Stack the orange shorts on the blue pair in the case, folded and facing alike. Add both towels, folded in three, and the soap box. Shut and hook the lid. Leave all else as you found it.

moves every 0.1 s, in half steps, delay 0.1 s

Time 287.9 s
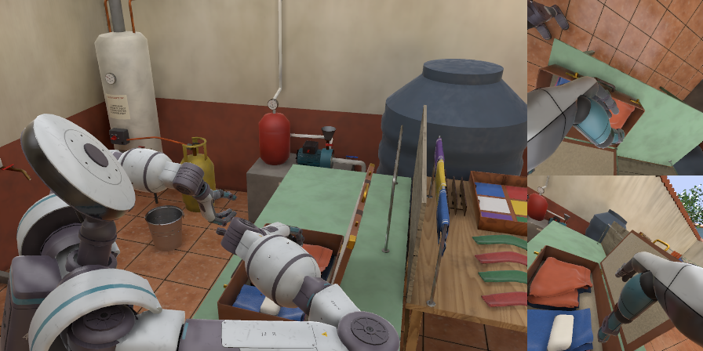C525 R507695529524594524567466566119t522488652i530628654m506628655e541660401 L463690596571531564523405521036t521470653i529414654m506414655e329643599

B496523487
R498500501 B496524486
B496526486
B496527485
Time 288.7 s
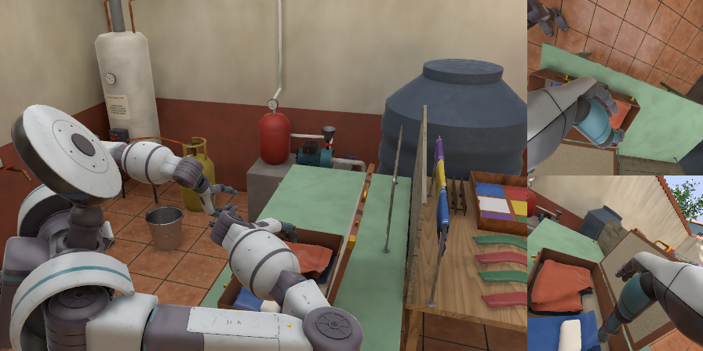C525 R502695535526594522572466560119t522488652i530628654m506628655e527660405 L464690606576531558524405519036t521470653i529414654m506414655e330643618

B495533482
B494534481
B494535480
B494536480
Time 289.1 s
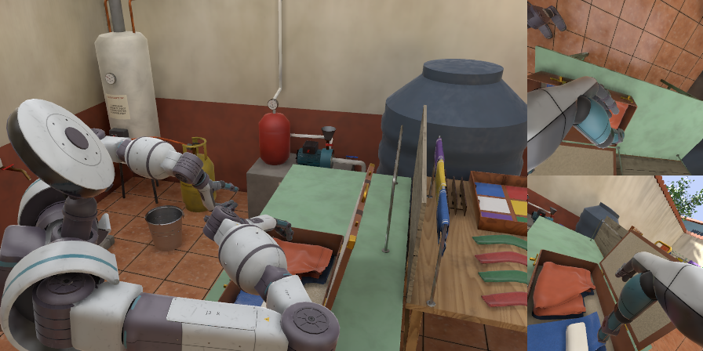C525 R498695540527594521575466556119t522488652i530628654m506628655e516660408 L464690613579531554525405518036t521470653i529414654m506414655e331643631

B494538480
B494538479
B494539478
B494539478
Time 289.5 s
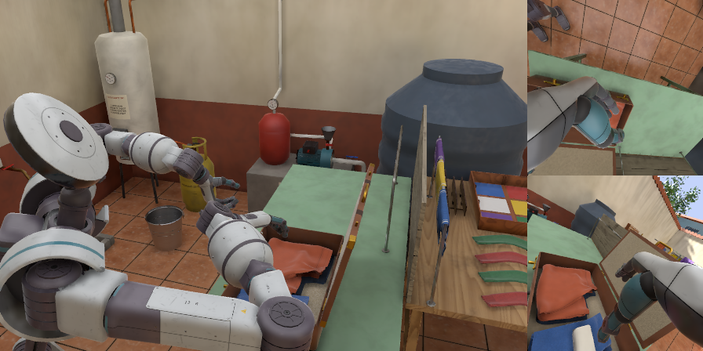C525 R494695546528594519579466551119t522488652i530628654m506628655e502660414 L465690621582531548526405516036t521470653i529414654m506414655e334643650

B494540478
B494541478
B494542477
B494542477
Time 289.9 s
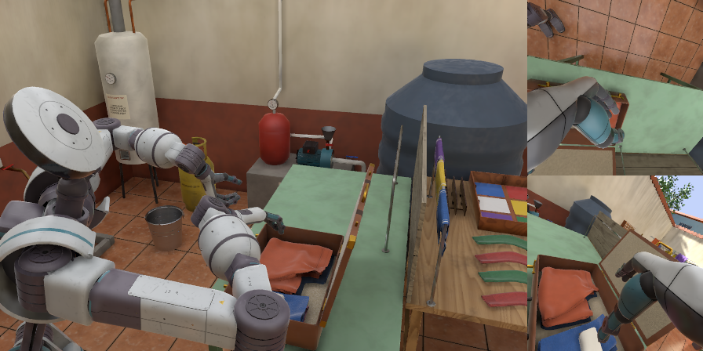C525 R491695552530594517582466546119t522488652i530628654m506628655e490660420 L466690629585531543527405514036t521470653i529414654m506414655e338643667

B493542477
B493542477
B493543476
B494543476
